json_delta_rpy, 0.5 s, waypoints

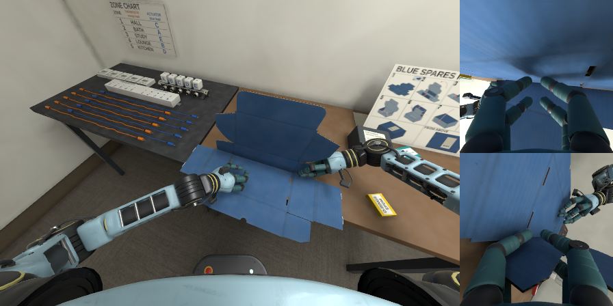R 430 -264 862, 5 86 -51, -19 51 84, 11, tips 18 -14 131, 19 14 131, -19 14 131, -19 -14 131. L 413 -42 852, 52 -67 -53, 73 67 -14, 12, tips 19 14 131, 19 -14 131, -19 -14 131, -19 14 131. Base. Head 0 52. Camera 123 -2 1345, 62 0 -78, 0 -100 0

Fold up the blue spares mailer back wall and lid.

{"right": {"position": {"x": 0.0, "y": 1.6, "z": -2.6}, "rotation": {"roll": -12.7, "pitch": -5.5, "yaw": 20.8}, "thumb": {"thumb_x": 0.4, "thumb_y": -0.6, "thumb_z": -0.5}, "index": {"index_x": 0.0, "index_y": -0.3, "index_z": -0.2}, "middle": {"middle_x": 0.0, "middle_y": -0.1, "middle_z": 0.7}}, "left": {"position": {"x": 1.1, "y": 1.6, "z": -14.5}, "rotation": {"roll": 0.6, "pitch": 1.5, "yaw": 0.2}, "grip": 0.23, "thumb": {"thumb_x": 6.0, "thumb_y": 13.4, "thumb_z": 3.3}, "index": {"index_x": 0.0, "index_y": 0.5, "index_z": -0.7}, "middle": {"middle_x": 0.0, "middle_y": -0.1, "middle_z": 0.0}, "ring": {"ring_x": 0.0, "ring_y": 0.2, "ring_z": 0.1}}, "base": {"forward": -0.1, "left": 0.0, "turn_left": 0.0}}
